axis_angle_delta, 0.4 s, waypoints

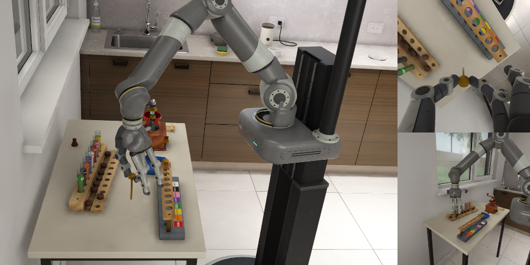R 579 66 206, -3 0 -100, -52 85 1, 18, tips 0 -22 176, 30 95 176, 0 20 178, -30 94 176. Base. Camera 887 1380 1059, -33 -83 -45, -94 33 9

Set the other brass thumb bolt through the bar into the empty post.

position: -5.1 4.2 0.6; rotation: 0.00 0.02 1.00 29.5; gripper: 0.3; thumb: 0.0 1.4 -0.5; index: 0.0 0.0 0.0; middle: 0.0 -2.1 -0.9; ring: 0.0 0.0 0.0
base: 0.0 0.0 0.0
